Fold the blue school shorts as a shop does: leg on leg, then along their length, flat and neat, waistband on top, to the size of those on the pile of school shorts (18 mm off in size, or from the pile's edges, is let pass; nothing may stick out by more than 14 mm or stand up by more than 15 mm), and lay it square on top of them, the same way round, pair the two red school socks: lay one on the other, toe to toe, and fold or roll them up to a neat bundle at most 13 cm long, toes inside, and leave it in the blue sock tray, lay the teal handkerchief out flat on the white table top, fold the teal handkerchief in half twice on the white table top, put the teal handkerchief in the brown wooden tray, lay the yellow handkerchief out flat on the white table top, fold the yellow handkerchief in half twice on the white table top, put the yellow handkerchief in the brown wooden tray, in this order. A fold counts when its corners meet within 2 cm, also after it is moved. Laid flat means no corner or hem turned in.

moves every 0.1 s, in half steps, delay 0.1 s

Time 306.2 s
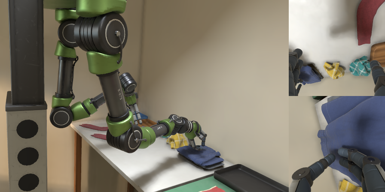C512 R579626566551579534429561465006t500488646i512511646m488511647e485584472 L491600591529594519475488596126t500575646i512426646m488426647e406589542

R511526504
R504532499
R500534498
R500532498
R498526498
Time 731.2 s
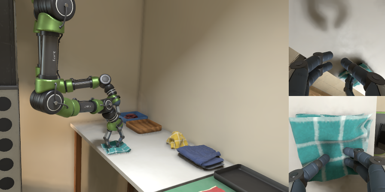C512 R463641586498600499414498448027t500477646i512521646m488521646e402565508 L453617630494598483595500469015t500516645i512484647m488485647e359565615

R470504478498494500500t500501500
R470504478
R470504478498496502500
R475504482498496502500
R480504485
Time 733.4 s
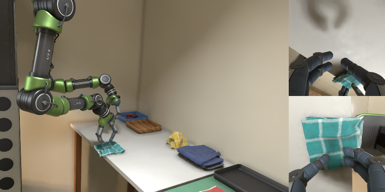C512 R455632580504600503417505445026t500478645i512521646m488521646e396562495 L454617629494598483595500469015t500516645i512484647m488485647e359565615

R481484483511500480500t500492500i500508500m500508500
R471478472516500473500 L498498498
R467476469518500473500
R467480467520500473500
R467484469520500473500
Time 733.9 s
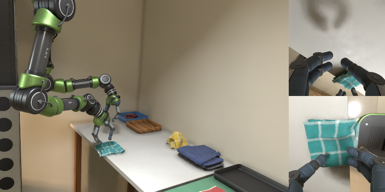C512 R452629576517598510418520446041t500470645i512528647m488528647e394558484 L453617629495598483595500469015t500516645i512484647m488485647e359565615

R469492470518500473500
R471498472518500473500
R471506472518500471500
R471510472520500471500
R472514474520498471500
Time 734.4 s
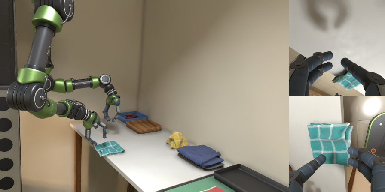C512 R446627570536590523425543450042t500470645i512529647m488529647e402552469 L454617629494598483595500469015t500516645i512484647m488485647e359565615

R474518476520498473500
R477520481520500473500
R482522487520500473500
R487530492518500473500
R491538497516500473500
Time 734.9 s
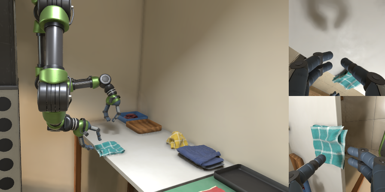C512 R441631565554576536437565458042t500470645i512529647m488529647e425552471 L454617629494598483595500469015t500516645i512484647m488485647e359565615

R496546499515502478500
R498546500513502480500
R498542500510500484500
R498532500508500489500
R498518500505500493500
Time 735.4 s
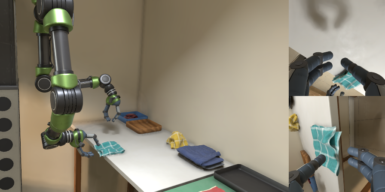C512 R441640565566562544449579466042t500470645i512529647m488529647e429557485 L454617629494598483595500469015t500516645i512484647m488485647e359565615

hold
hold
hold
R502500502t500504500i500496500m500496500
R505502503500500498500t500505500i500495500m500495500
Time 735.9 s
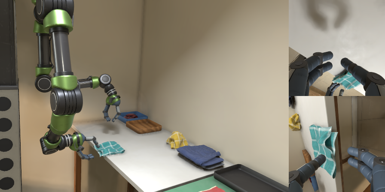C512 R441642565567559545451581468042t500470645i512529647m488529647e428559489 L454617629494598483595500469015t500516645i512484647m488485647e359565615

R509502507501500496500t500505500i500495500m500495500
R511502508503500493500i500498500m500498500
R514500510505500493500t500509497i500493498m500493498
R516500510505500493500t500503499i500497499m500497499
R516500510507500491500t500499501i500500501m500500501
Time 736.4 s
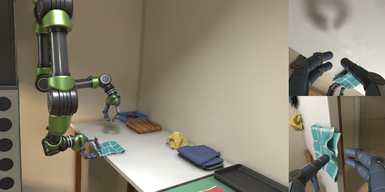C512 R444642567569555546454583469025t500479644i512521646m488521646e424559488 L454617629494598483595500469015t500516645i512484647m488485647e359565615

R516500510506500489500
R514500510508500489500i500502501m500502501
R514500512508500489500
R513500508506500489500
R509500507507500491500
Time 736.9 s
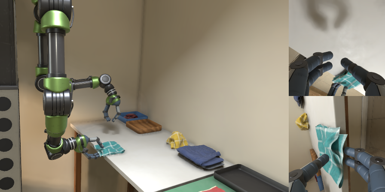C512 R447642569573547549460588474030t500476646i512523647m488523647e418561491 L454617629494598483595500469015t500516645i512484647m488485647e359565615

R505500503
hold
R500500500500500498500
R498500500
hold
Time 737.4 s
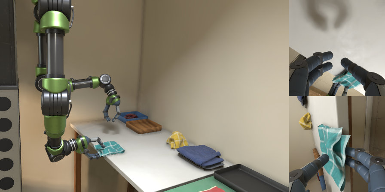C512 R449643570575544550464590476030t500476646i512523647m488523647e416562493 L454617629494598483595500469015t500516645i512484647m488485647e359565615

Rt500505500i500495500m500495500
Ri500494500m500494500
R498498498t500506500i500494500
R495498497t500506500i500494500m500494500
Rt500506500i500494500m500494500
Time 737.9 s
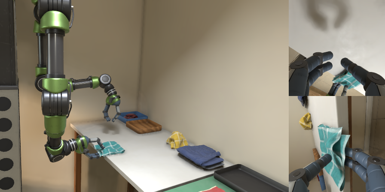C512 R448643570575544550464590475019t500482646i512519647m488518647e416562494 L454617629494598483595500469015t500516645i512484647m488485647e359565615

R496500499t500506500i500494500m500494500
R496500499t500506500i500493500m500494500
R496500499t500506500i500493499m500493499
Rt500506500i500492499m500493499
Rt500506500i500492499m500493499
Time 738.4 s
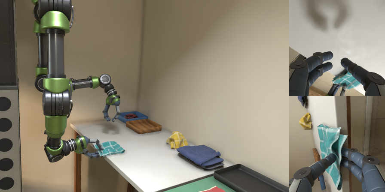C512 R448643569575544550464590475003t500491646i512511648m488510647e417562494 L454617629494598483595500469015t500516645i512484647m488485647e359565615

Rt500506499i500493499
Rt500503499i500492499m500493499
R500500500i500491498m500492498
Ri500490498m500491498
Rt500509496i500491496m500493497
Rt500518491i500485493m500487494
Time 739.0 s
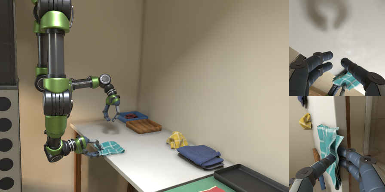C512 R447643569575544550463590475001t500490647i512509649m488508648e417562494 L453617629495598483595500469015t500516645i512484647m488485647e359565615

Rt500526486i500479489m500481490
Rt500528484i500477488m500478489
hold
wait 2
R500498502 L498498502
R500496502 L491496507502498500500
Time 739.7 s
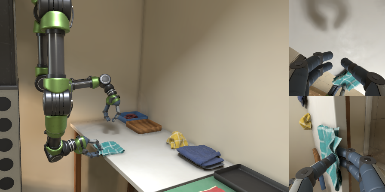C512 R447643569575544550463590475000t500492647i512508648m488508648e417562494 L453617629495598483595500469015t500516645i512484647m488485647e359565615

R500492502 L482490517504494499500
R502486502 L468484529508488499500
R503482504 L459478539508484497500
R503478504 L452474544510482497500
R505478503 L450472546510482497500
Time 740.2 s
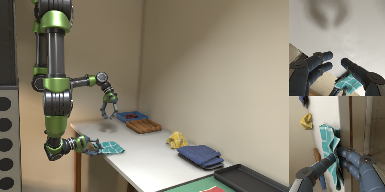C512 R448641569575544550463590475000t500492647i512508648m488509648e418561492 L448614635497599487597500476015t500516645i512484647m488485647e355565613

R502478502500500500500 L450468544510482498500
R502476502 L450468542508480499500
R505476503498500502500 L449466540508480501500
R507476505499500504500 L449466540508482501500
R507478507497500505500 L449464540508482501500
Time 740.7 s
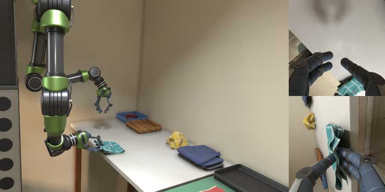C512 R449636570574545549463589475000t500492647i512508648m488509648e418560487 L438608644500600493599500490015t500516645i512484647m488485647e347564608

R509478507497500505500 L449464538508482501500
R509476509497498505500 L449462536508482501500
R510476511 L451462534508484501500
R509480509498500502500 L458466529506486501500
R507484507498500502500 L467474523504490499500
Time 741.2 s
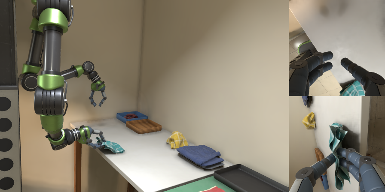C512 R451631572572549549460587473000t500492647i512508648m488509648e415558481 L427600652500600498600500503015t500516645i512484647m488485647e343562603

R505490503 L480484513502494500500
hold
hold
L500500500
hold
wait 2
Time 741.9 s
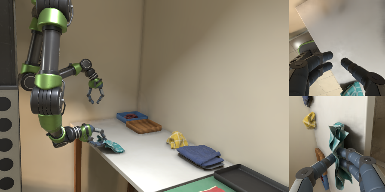C512 R452630572572550548459587472000t500492647i512508648m488509648e414557479 L424597655500600500600500506015t500516645i512484647m488485647e342562600

R498488500
R500476502
R501460504498500502500
R503450504
R505442507497500505500
R507440509
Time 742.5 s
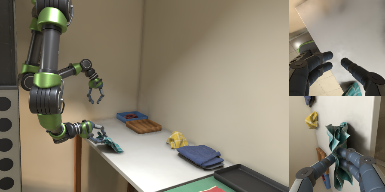C512 R452624573572551548458586472000t500492647i512508648m488509648e413556476 L424597655500600500600500506015t500516645i512484647m488485647e342562600

R510438513
R513442516
R516446524500500500500
R519450530
R522456535
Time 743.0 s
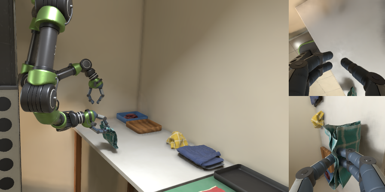C512 R454612576571553547456585471000t500492647i512508648m488509648e409553471 L424597655500600500600500506015t500516645i512484647m488485647e342562600

R524460539
R525466543
R527472546
R528478550
R528482550
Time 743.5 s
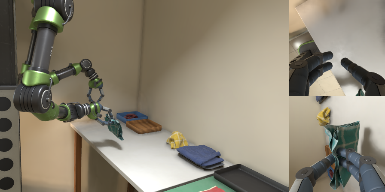C512 R460604585571553547456585471000t500492647i512508648m488509648e403555475 L424597655500600500600500506015t500516645i512484647m488485647e342562600

R526486553
R525490555
R525492555
R523494555
R523494555
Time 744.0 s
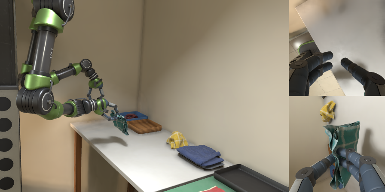C512 R466601596571553547456585471000t500492647i512508648m488509648e401559485 L424597655500600500600500506015t500516645i512484647m488485647e342562600

R521494556
R521494556
R521496556
R521496556
R519496558
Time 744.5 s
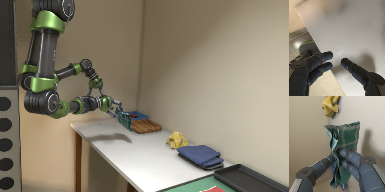C512 R471600608571553547456585471000t500492647i512508648m488509648e403563496 L424597655500600500600500506015t500516645i512484647m488485647e342562600

R519496558
R519496556
R521498556
R520498554
R517498546
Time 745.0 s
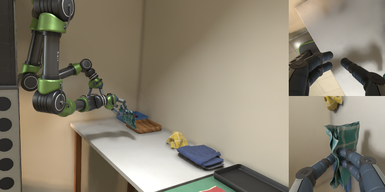C512 R475600621571553547456585471000t500492647i512508648m488509648e406565508 L424597655500600500600500506015t500516645i512484647m488485647e342562600

R511498535
R505498519
R501498508
hold
hold
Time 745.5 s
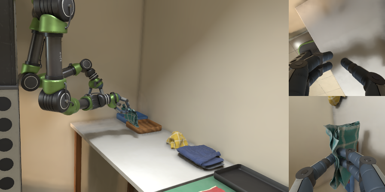C512 R478600628571553547456585471000t500492647i512508648m488509648e408565516 L424597655500600500600500506015t500516645i512484647m488485647e342562600

hold
hold
hold
L498502498
Re500506498 L498506498e498506500
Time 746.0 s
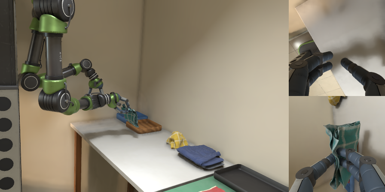C512 R478600628571553547456585471000t500492647i512508648m488509648e408565516 L424597655500600500600500506015t500516645i512484647m488485647e342562600

Re499514496 L498512498e498514500
R500498498e499524494 L498520498e500524500
R500496498e499530494 L498526498e500530500
Re499536494 L500532498e500536500
Re499540494 L500538498e500540502
